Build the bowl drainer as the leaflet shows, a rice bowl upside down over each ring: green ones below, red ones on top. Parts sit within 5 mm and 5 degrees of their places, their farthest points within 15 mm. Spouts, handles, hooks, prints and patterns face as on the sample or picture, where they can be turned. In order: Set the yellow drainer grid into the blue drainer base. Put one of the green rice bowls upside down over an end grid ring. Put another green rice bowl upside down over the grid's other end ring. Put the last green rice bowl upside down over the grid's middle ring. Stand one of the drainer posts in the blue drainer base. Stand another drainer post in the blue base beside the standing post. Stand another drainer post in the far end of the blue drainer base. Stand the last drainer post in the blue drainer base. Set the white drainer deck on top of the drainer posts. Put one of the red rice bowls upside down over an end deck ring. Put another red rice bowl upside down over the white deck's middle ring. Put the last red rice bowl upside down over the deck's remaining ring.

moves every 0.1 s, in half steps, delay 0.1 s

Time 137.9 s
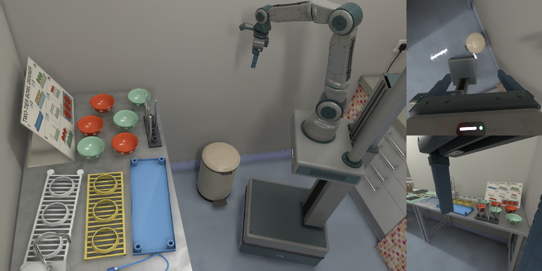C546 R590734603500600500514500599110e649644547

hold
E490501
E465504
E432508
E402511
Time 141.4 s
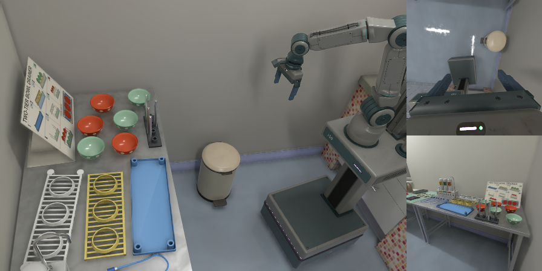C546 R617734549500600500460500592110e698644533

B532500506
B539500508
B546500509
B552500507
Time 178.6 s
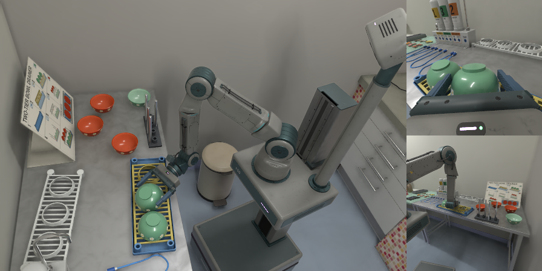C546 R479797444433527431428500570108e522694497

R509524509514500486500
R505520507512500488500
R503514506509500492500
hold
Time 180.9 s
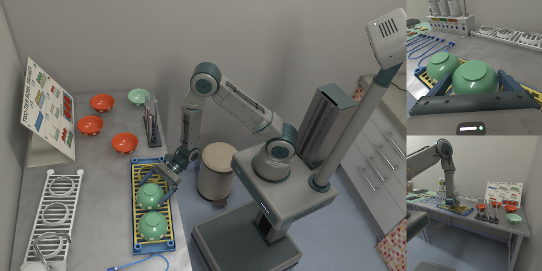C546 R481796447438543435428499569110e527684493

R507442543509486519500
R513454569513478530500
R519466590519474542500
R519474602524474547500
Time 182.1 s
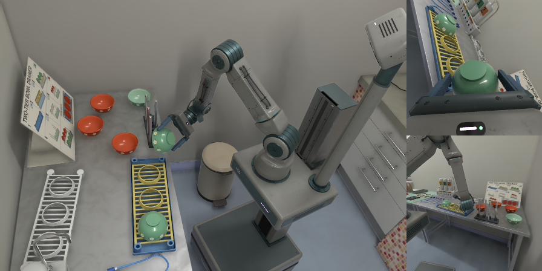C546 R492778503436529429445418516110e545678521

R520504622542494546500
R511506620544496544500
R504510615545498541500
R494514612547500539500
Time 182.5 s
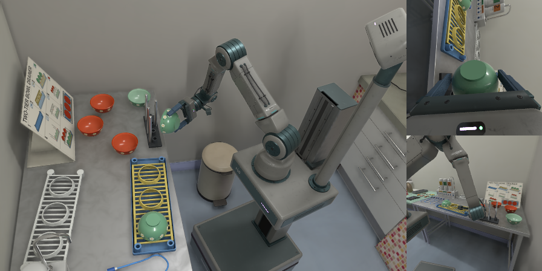C546 R497778530429527435476404486110e550684533

R488516611549502539500
R479520609550502536500
R470524604552502534500
R459526600555502530500
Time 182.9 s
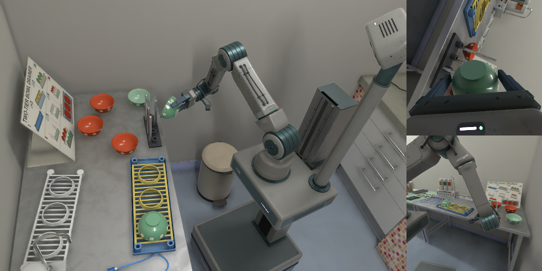C546 R495782557421527445507415448110e553693542

R453530597557504527500
R446532592557504525500
R437536589558504523500
R427540587560504521500
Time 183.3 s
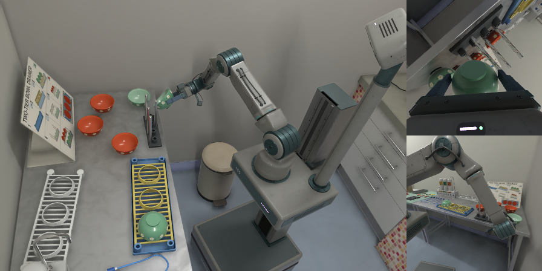C546 R487788576415530457520442421110e553704548

R424542581557506517500
R434536567549506512500
R447528551538504508500
R464516530525504504500
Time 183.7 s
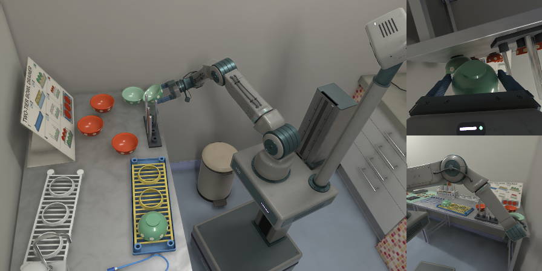C546 R471797596409533474523487404110e549719550

R480508515514502502500
R491502506
hold
hold
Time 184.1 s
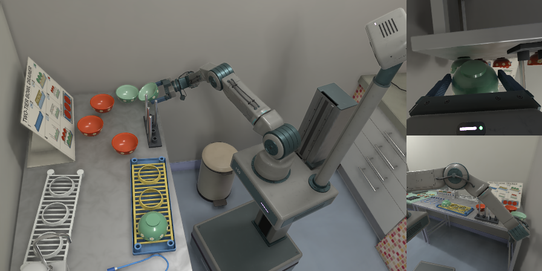C546 R466799601408534479522500403110e548724550

hold
hold
hold
R488498500500508500500
R472496502500518500500
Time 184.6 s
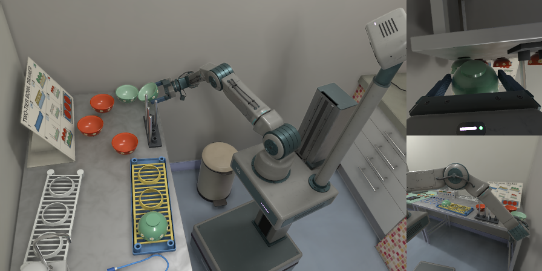C546 R466799601408534479522500402110e548724550

R456494503500526500500
R448494506500530500500
R446496507500530500500
R448502504500526500500
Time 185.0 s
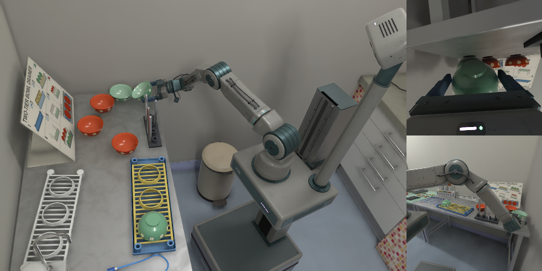C546 R456798602406534498502500400110e544720547

R454514503502518500500
R456528505502510500500
R460534504
R460532502
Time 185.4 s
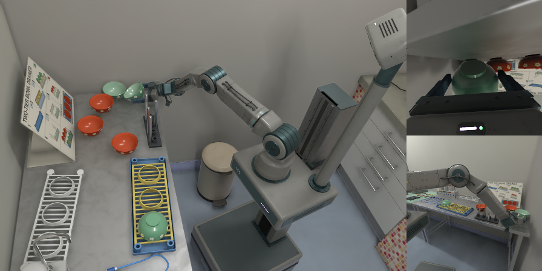C546 R446803603407535509491500400110e539723543

R462524502
R464518504
R466508503
R472502502
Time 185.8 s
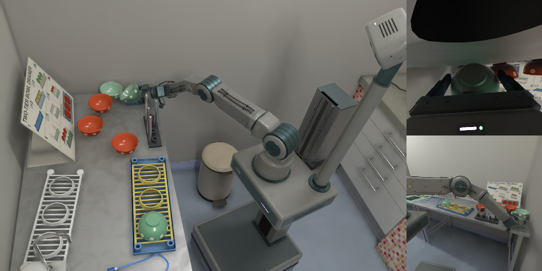C546 R438807604407535509491500400110e537735542

R484498501
hold
hold
R500500500500500500490
R500500500500500500490
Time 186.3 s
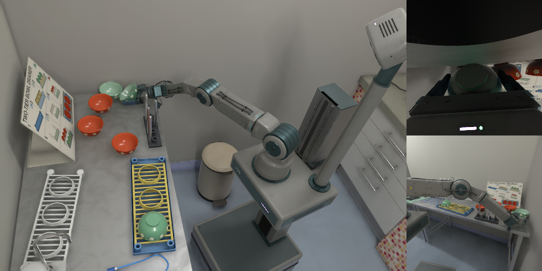C546 R435807604407534509490500400110e536739541

R500500500500500500490
hold
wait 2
R500486500
R500470500
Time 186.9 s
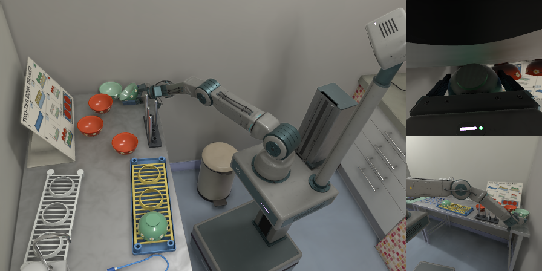C546 R435807604407535509490500400109e536739541

R499446496496500501500e504446499
R500428488492500499500
R498412476483500497500
R496406460473502496500
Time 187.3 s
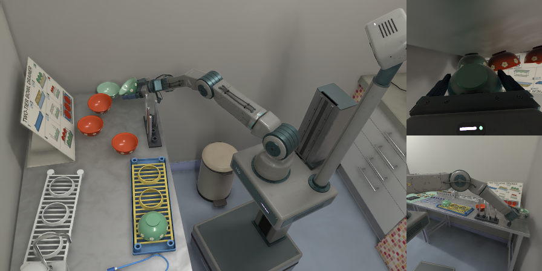C546 R435797603407535508490497401109e536729541

R495402446463504494500
R497398434456504491500
R502402425452506490500
R505410418449508488500
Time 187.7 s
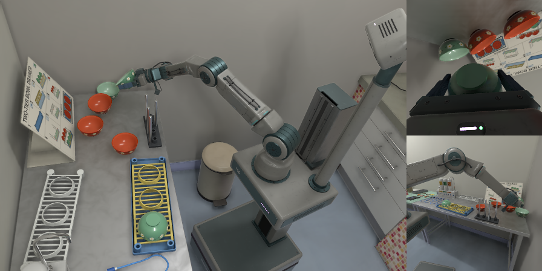C546 R434774590409541500486468406109e536707534

R509420416447510488500
R512430411447510488500e520420458
R516442408447512486500e522428460
R520450408447512486500
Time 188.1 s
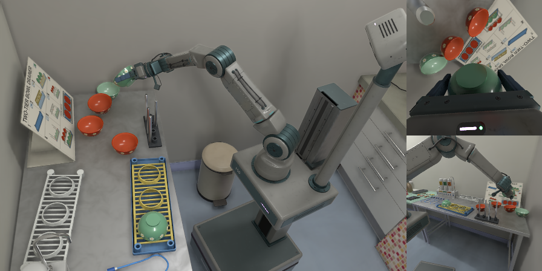C546 R436757571412546490476437426109e539687524

R523462403445514485500
R526470399445514483500
R531480394445516483500
R535488391442518481500
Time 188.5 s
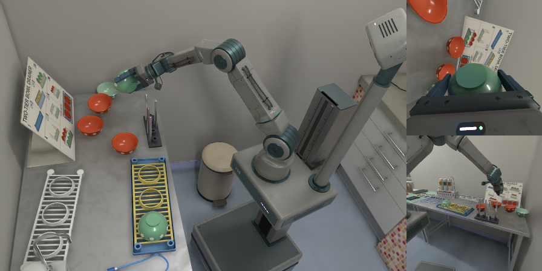C546 R441750550415549479461417460109e544674514

R537498391442518479500
R537508391442518479500
R536518395444518479500
R536524397446520478500
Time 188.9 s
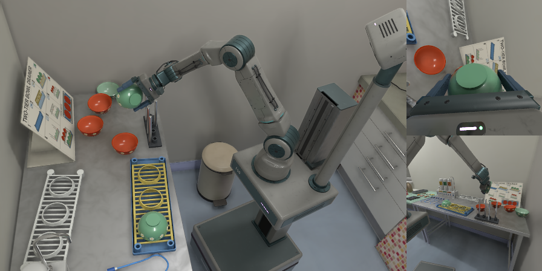C546 R449750527419550469446416504109e550664506

R535532401448520478500
R535540401448520478500
R533550405448520476500
R533556405448518476500
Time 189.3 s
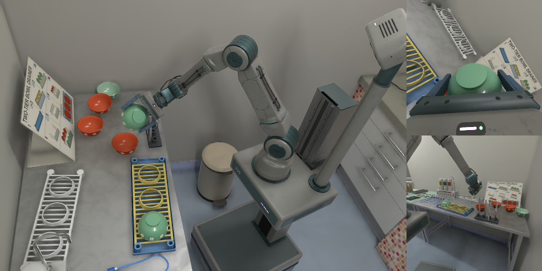C546 R457758505422549462438435543109e552661501

R534564407448518476500
R532572412449520476500e466530514
R531576416452520477500
R528576425454518477500
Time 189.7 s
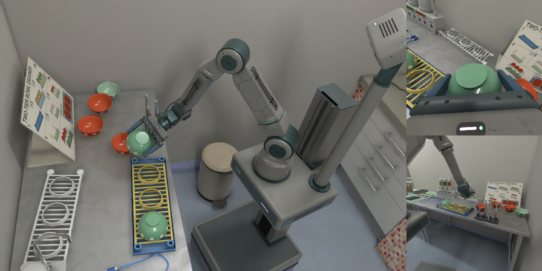C546 R463772486424546454438469572109e546665501

R524564437463512482500
R519548452471510486500
R511530470482506491500
R506516485491502493500
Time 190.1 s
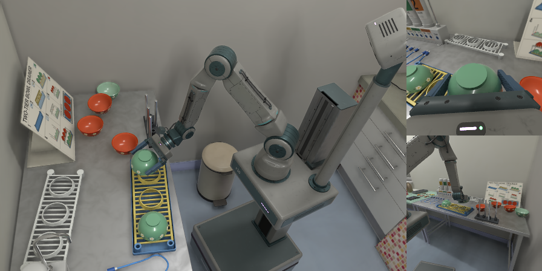C546 R468785473425543450443497582109e537675504

R503506493
hold
hold
hold
hold
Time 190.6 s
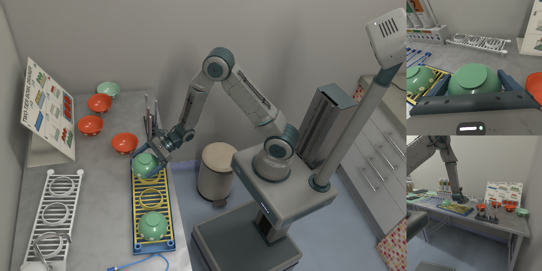C546 R469787472426544449443500582109e536677505

R501510506498508500500
R502520510496518501500
R504532514496526501500
R505538515496530501500
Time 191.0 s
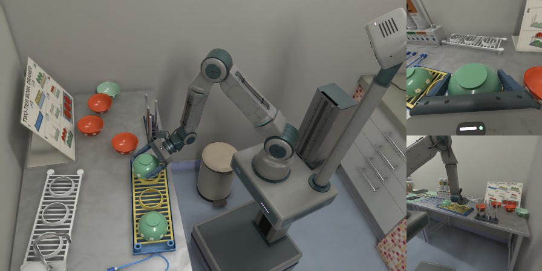C546 R469790473422542455451501587109e534679505

R507542517496532499500
R507540517498528498500
R506532511498518498500
R503524506500508500500
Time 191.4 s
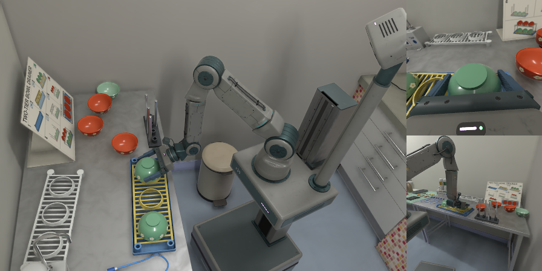C546 R470799477414542471470504595109e528686504

R500520502500504500500
R500520500
R500520500
R500516500
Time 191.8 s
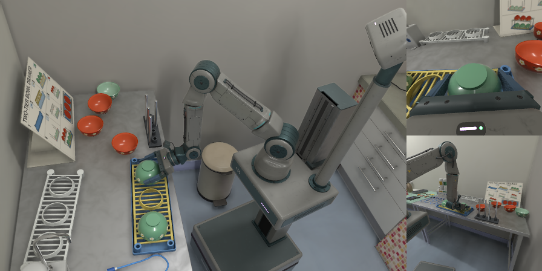C546 R470803477413542473473505596109e525691504

R500510500
hold
hold
hold
hold
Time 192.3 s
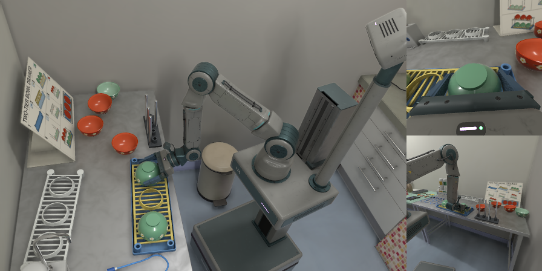C546 R470805477413541473473504596109e524694505

R500502500
R500500500
hold
R500500500500500498510
hold
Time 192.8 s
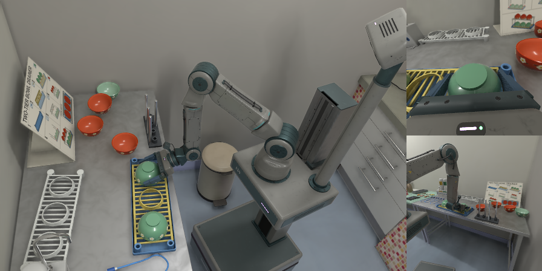C546 R470805477413542473473504596109e524693504

hold
R496500499
R493498497
R491498497
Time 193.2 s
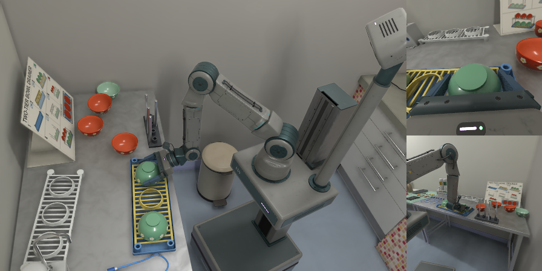C546 R470805477413542473473505596110e524693504

R491498497
R491500497
hold
R498500498
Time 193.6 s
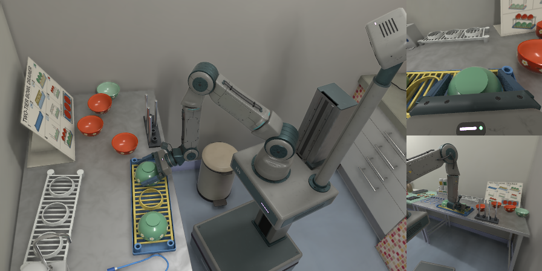C546 R468804476413542473473505596110e524693504

hold
hold
R500500500
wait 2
R500500500500500500497
hold
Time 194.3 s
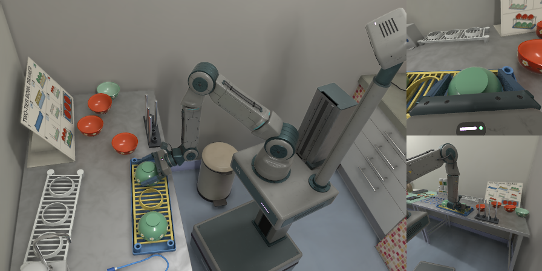C546 R468804476413542473473505596110e524693503

R500500500500500500497
hold
hold
R500500500500500500496
R500500500500500500508
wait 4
R504500499
R506500499
R506500499
hold
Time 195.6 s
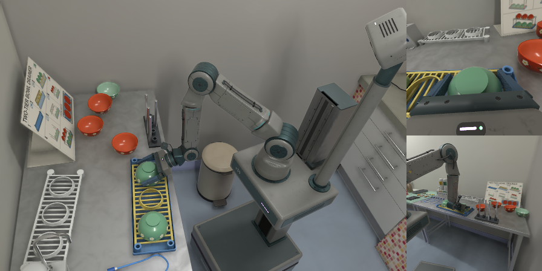C546 R468804476413542473473505596107e524693503

hold
R500500500500500500510
hold
hold
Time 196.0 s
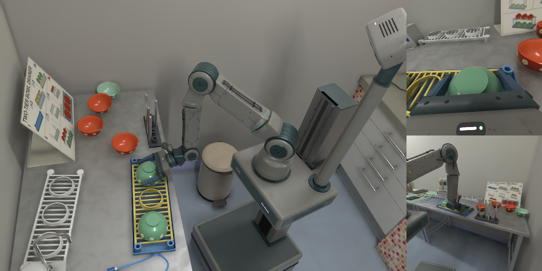C546 R469804476413542473473505596110e524693504

hold
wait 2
R500486500
R500472500502500502500
R500454500504500501500
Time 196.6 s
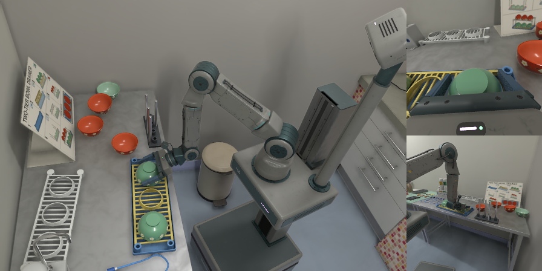C546 R469803476413542473473505596110e525692503

R498442502506500501460
R497440507508502501460
R493448517512504502460
R480464542526512500460
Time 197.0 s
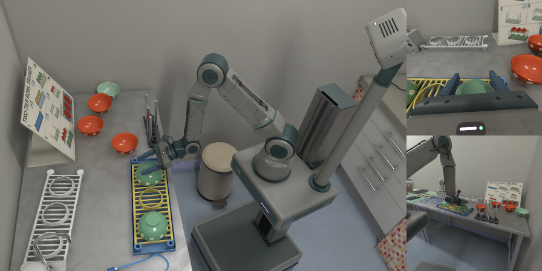C546 R468792477413543476473500596070e531681500

R467480570540520498470
R460492590547526492500
R457500600550528486500
R461500597548526482500
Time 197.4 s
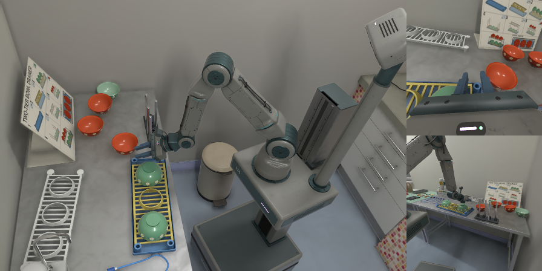C546 R461787493413549503487472595028e534674491

R465500585539524479500
R476500563528518483500
R486500539516510489500
R493500519509506494500
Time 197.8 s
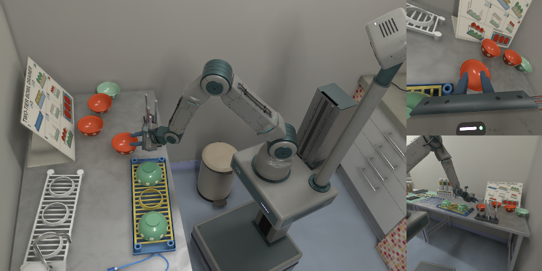C546 R455787508422556528495450586028e533673480

R497500507504502497500
hold
hold
B501500500
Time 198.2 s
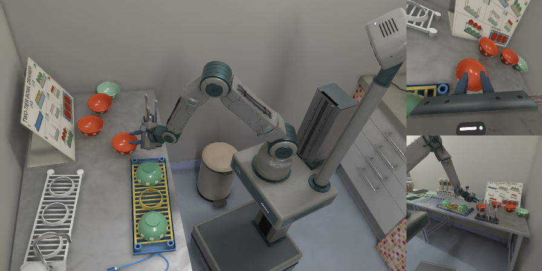C546 R454787510423556530495448585028e532674478

B509500500
B522500500
B538500500
B550500500
